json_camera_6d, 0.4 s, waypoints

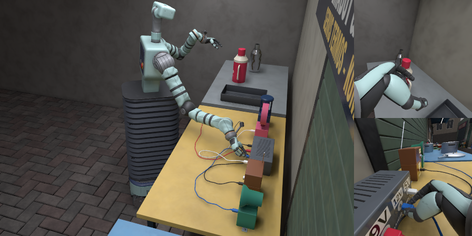R 365 200 1675, 70 71 6, -38 45 -81, 3, tips 13 27 104, 13 47 106, 6 37 53. L 314 -530 2343, 71 69 -14, -54 41 -73, 32, tips 13 -9 104, 12 -70 105, 5 -37 62. Base. Camera 1033, 1 -87 -49
{"right": {"position": [0.365, 0.200, 1.675], "rotation": [0.599, -0.546, -0.586, -0.384, 0.447, -0.808], "gripper": 0.003, "thumb": [0.013, 0.027, 0.104], "index": [0.013, 0.047, 0.106], "middle": [0.006, 0.037, 0.053]}, "left": {"position": [0.314, -0.530, 2.343], "rotation": [0.448, -0.594, -0.668, -0.545, 0.411, -0.731], "gripper": 0.032, "thumb": [0.013, -0.009, 0.104], "index": [0.012, -0.070, 0.105], "middle": [0.005, -0.037, 0.062]}, "base": [0.000, 0.000, 0.000]}

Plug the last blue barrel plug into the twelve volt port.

{"right": {"position": [0.370, 0.201, 1.675], "rotation": [0.597, -0.546, -0.588, -0.385, 0.448, -0.807], "gripper": 0.000, "thumb": [0.018, 0.060, 0.087], "index": [0.021, 0.013, 0.084], "middle": [0.006, 0.038, 0.053]}, "left": {"position": [0.315, -0.529, 2.343], "rotation": [0.449, -0.593, -0.668, -0.545, 0.411, -0.731], "gripper": 0.032, "thumb": [0.013, -0.008, 0.104], "index": [0.012, -0.070, 0.105], "middle": [0.005, -0.037, 0.062]}, "base": [0.000, 0.000, 0.000]}
